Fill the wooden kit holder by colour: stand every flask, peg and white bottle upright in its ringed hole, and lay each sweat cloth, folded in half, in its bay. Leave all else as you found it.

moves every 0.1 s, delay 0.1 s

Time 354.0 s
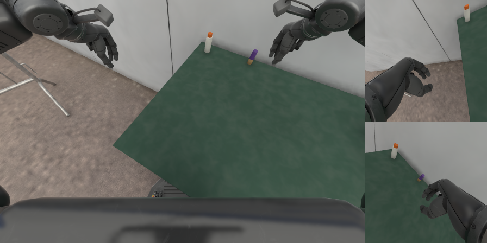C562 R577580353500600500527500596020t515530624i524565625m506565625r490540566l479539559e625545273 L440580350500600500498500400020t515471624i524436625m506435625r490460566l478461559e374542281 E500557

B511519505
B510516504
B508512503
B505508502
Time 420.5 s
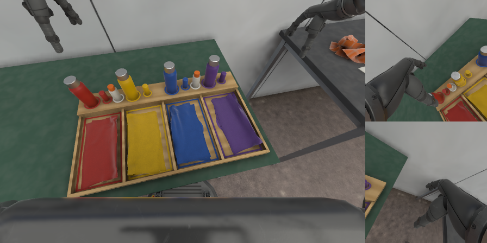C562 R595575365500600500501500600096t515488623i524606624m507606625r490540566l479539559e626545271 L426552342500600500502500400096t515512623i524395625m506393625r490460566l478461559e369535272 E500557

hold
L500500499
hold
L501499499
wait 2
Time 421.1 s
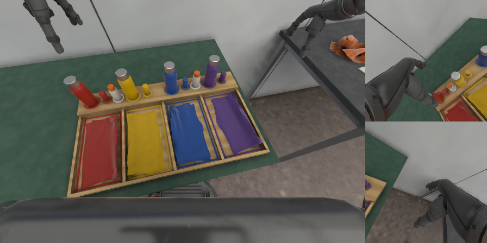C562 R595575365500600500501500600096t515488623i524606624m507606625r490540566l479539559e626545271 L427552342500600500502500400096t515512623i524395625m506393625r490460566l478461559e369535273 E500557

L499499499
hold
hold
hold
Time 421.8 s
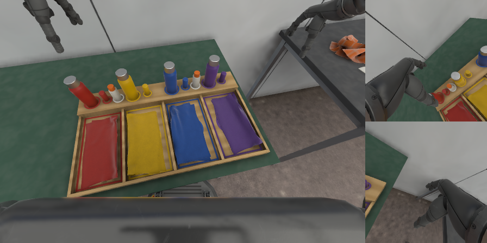C562 R595575365500600500501500600096t515488623i524606624m507606625r490540566l479539559e626545271 L427552342500600500502500400096t515512623i524395625m506393625r490460566l478461559e369535273 E500557

hold
L500499499
hold
hold
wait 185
done
